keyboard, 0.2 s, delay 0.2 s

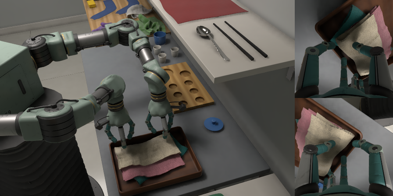R -150 841 735, 6 97 -22, -25 22 94, 51, tips 0 -33 147, 29 16 146, -29 16 146. L 9 840 776, 5 97 -22, 24 -22 -94, 51, tips 0 34 147, 29 -17 146, -29 -16 147. Base. Camera 899, -4 65 76, 100 6 0

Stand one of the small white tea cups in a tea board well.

R> a1 r10 w3 i1 L> a1 r9 w3 i1 x1
